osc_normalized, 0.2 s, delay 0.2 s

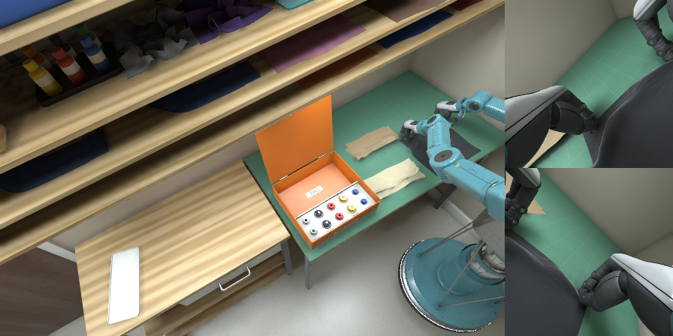R 603 -193 15, -2 0 -100, 100 8 -2, 0, tips 14 36 124, 22 44 124, 6 47 125. L 585 -8 15, -2 -1 -100, -100 -7 2, 0, tips 14 -45 125, 22 -49 125, 3 -45 125. Base. Camera 3 845 1178, 56 -8 -83, -38 -91 -16

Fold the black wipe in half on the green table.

[-0.009, 0.002, 0.053, 0.000, -0.006, 0.000, 1.00, 0.000, 0.000, 0.000, 0.000, 0.000, 0.000, 0.000, 0.000, 0.000, -0.003, 0.001, 0.043, 0.000, 0.000, 0.000, 0.23, -0.002, 0.153, 0.021, 0.004, -0.135, 0.012, -0.006, -0.135, 0.009, 0.000, 0.000, 0.000]
